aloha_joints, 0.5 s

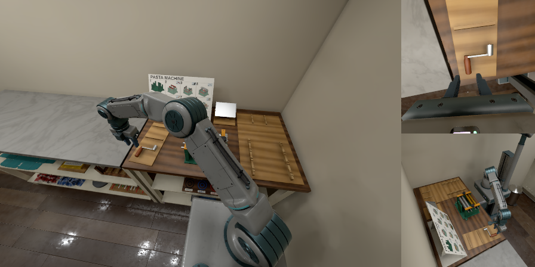R joints -46 51 31 65 -24 71 82, 358 565 104, -2 -1 -100, -12 -99 1, 38. Torso joints 509. Base. Camera 0 161 658, 65 9 -75, 14 -99 0
[-0.805, 0.889, 0.540, 1.136, -0.417, 1.243, 1.439, 0.35, 0.509, 0.000, 0.000, 0.000]

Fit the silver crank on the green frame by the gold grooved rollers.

[-0.808, 0.911, 0.519, 1.201, -0.445, 1.136, 1.437, 0.35, 0.509, 0.000, 0.000, 0.000]
